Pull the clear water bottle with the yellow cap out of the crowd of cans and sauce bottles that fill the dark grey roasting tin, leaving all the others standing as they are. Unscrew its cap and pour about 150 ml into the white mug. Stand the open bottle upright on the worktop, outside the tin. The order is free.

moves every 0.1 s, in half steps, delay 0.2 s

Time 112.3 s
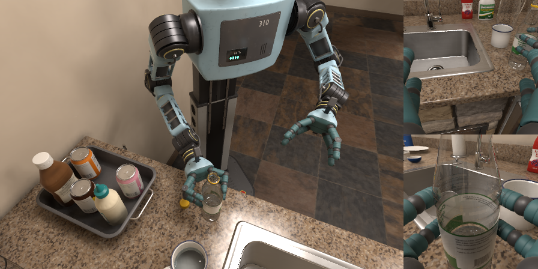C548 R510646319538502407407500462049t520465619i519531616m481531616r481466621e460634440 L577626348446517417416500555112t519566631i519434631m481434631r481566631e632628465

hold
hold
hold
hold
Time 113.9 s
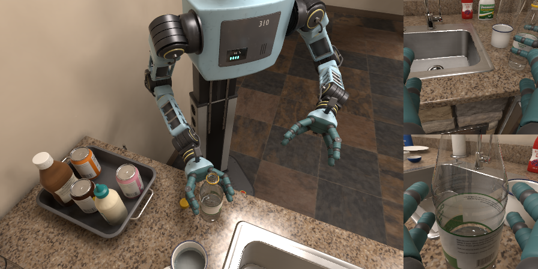C548 R510646319538502407407500462084t520450631i519550632m481550631r481450632e460634440 L577626348446517417416500555112t519566631i519434631m481434631r481566631e632628465

hold
hold
hold
hold
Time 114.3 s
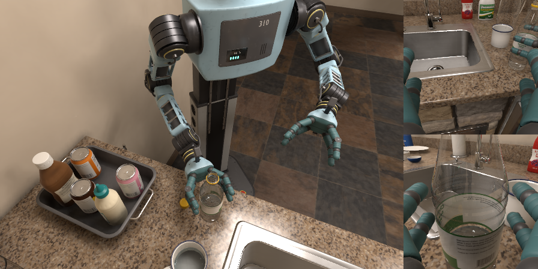C548 R510646319537502407407500462086t519449631i519551632m481551631r481449631e460634440 L577626348446517417416500555112t519566631i519434631m481434631r481566631e632628465

hold
R494496515
R486492534
R477482555
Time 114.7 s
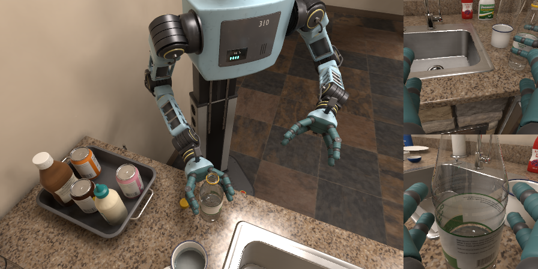C548 R510646319537502407407500463086t519449631i519551632m481551631r481449631e460634440 L577626348446517417416500555112t519566631i519434631m481434631r481566631e632628465

R471474567500500500500
R472470566
R477468555
R486476534
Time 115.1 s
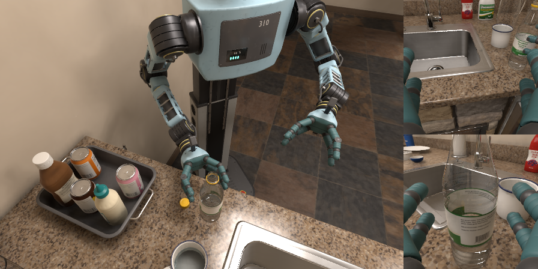C548 R506643328537503407407500462086t519449631i519551632m481551631r481449631e456628446 L577626348446517417416500555112t519566631i519434631m481434631r481566631e632628464

hold
hold
hold
hold
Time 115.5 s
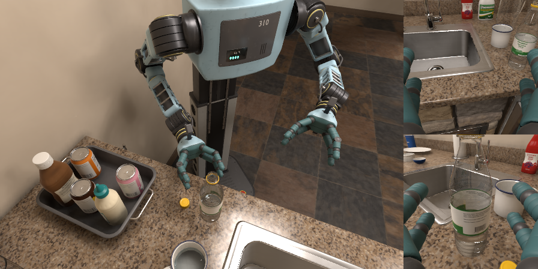C548 R504639334538503407407500462086t519449631i519551632m481551631r481449631e451620452 L577626348446517417416500555112t519566631i519434631m481434631r481566631e632628465

hold
hold
R499502502
hold
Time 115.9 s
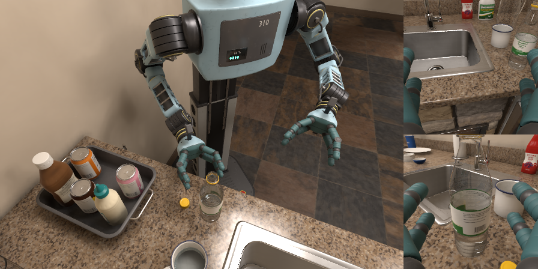C548 R504639334538502407407500462086t519449631i519551632m481551631r481449631e451620452 L577626348446517417416500555112t519566631i519434631m481434631r481566631e632628465

hold
R498500499
hold
hold
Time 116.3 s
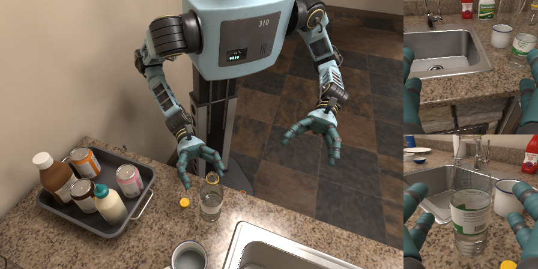C548 R504640334538502407407500462086t519449631i519551632m481551631r481449631e451620452 L577626348446517417416500555112t519566631i519434631m481434631r481566631e632628465

hold
hold
hold
hold
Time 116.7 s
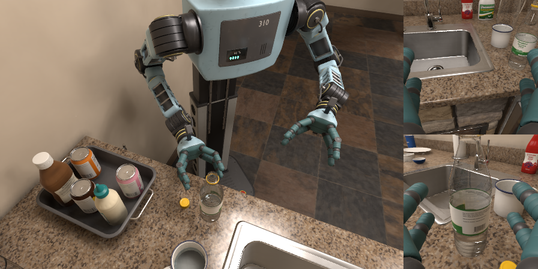C548 R504640334538502407407500462086t519449631i519551632m481551631r481449631e451620452 L577626348446517417416500555112t519566631i519434631m481434631r481566631e632628465

hold
hold
hold
hold
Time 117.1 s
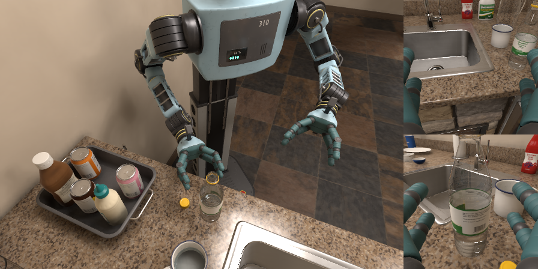C548 R504640334538502407407500462086t519449631i519551632m481551631r481449631e451620452 L577626348446517417416500555112t519566631i519434631m481434631r481566631e632628465

hold
hold
hold
hold
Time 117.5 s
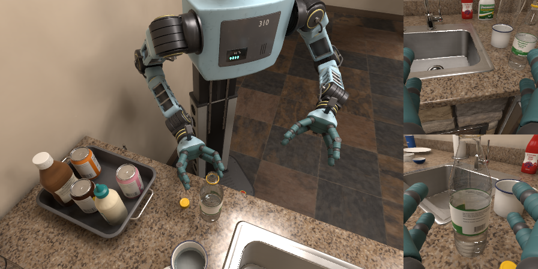C548 R504640334538502407407500462086t519449631i519551632m481551631r481449631e451620452 L577626348446517417416500555112t519566631i519434631m481434631r481566631e632628465

hold
hold
hold
hold
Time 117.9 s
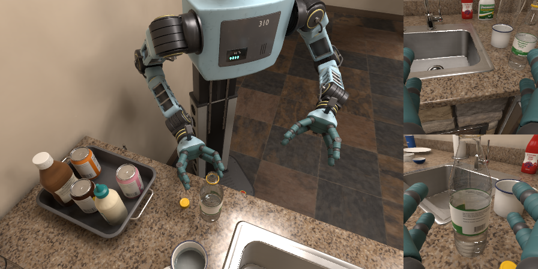C548 R504640334538502407407500462086t519449631i519551632m481551631r481449631e451620452 L577626348446517417416500555112t519566631i519434631m481434631r481566631e632628465

hold
hold
hold
hold
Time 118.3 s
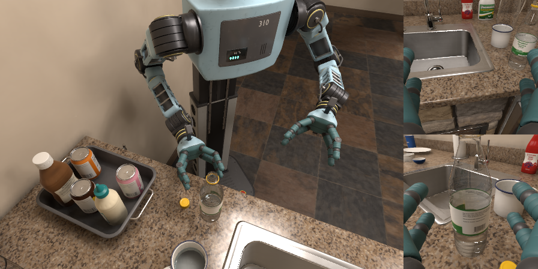C548 R504640334538502407407500462086t519449631i519551632m481551631r481449631e451620452 L577626348446517417416500555112t519566631i519434631m481434631r481566631e632628465

hold
hold
hold
hold
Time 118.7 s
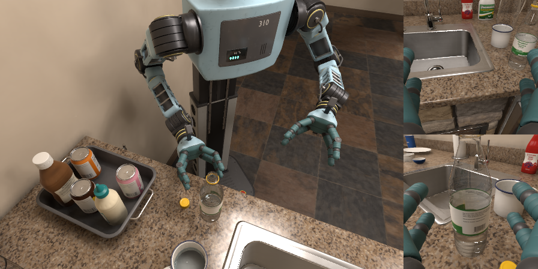C548 R504640334538502407407500462086t519449631i519551632m481551631r481449631e451620452 L577626348446517417416500555112t519566631i519434631m481434631r481566631e632628465

hold
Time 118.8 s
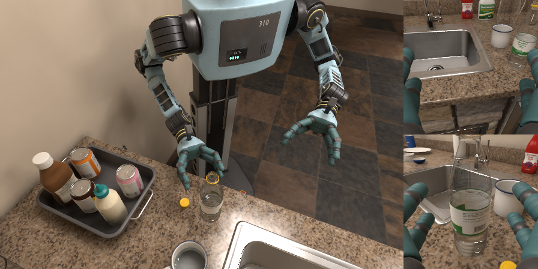C548 R504640334538502407407500462086t519449631i519551632m481551631r481449631e451620452 L577626348446517417416500555112t519566631i519434631m481434631r481566631e632628465

hold
hold
hold
hold
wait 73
done
